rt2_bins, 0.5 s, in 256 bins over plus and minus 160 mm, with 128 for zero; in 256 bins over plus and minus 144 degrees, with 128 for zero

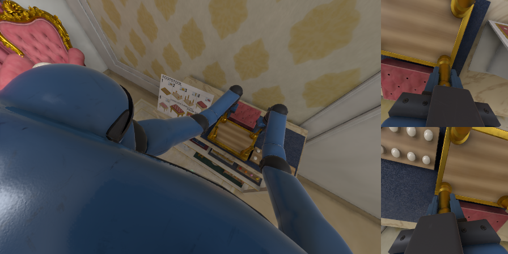R 653 -115 131, 0 0 -100, -40 92 0, 28. L 653 121 131, 0 0 -100, -8 100 0, 28. Base. Camera 84 36 881, 40 28 -87, 57 -82 0

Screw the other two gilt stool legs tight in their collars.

0 128 128 128 128 128 127 138 128 128 128 128 128 127 137 128 128 128
